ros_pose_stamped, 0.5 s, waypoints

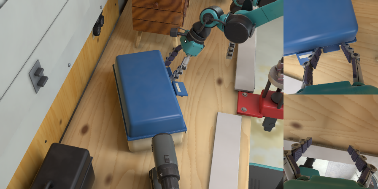R 485 -179 62, 0 0 -100, 0 -100 0, 116. L 698 49 110, 46 21 -86, 42 -91 0, 70. Camera 577 949 1004, 17 -64 -75, -97 -24 -2
right_pose: {position: {x: 0.4854, y: -0.1788, z: 0.0620}, orientation: {x: -1.000, y: 0.000, z: 0.001, w: 0.000}}
right_gripper: {position: 0.1160}
left_pose: {position: {x: 0.6980, y: 0.0493, z: 0.1103}, orientation: {x: -0.942, y: -0.207, z: -0.257, w: 0.057}}
left_gripper: {position: 0.0704}

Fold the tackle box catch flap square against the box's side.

right_pose: {position: {x: 0.4853, y: -0.1788, z: 0.0620}, orientation: {x: -1.000, y: 0.000, z: 0.000, w: 0.000}}
left_pose: {position: {x: 0.6811, y: 0.0419, z: 0.1375}, orientation: {x: -0.943, y: -0.207, z: -0.253, w: 0.058}}
